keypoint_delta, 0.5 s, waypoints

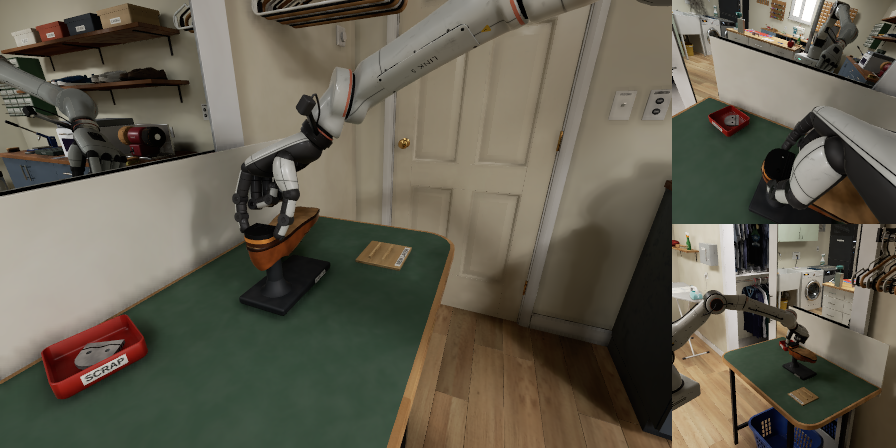R -151 227 558, -17 93 -31, -90 -2 43, 38, tips 21 26 177, 21 108 178, 9 62 90, -14 59 80, -31 59 72. Camera 1263, -1 38 93, 100 3 0

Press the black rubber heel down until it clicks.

R510461495520500490480500509t500485500i500514500m500499513r500498511l500497506
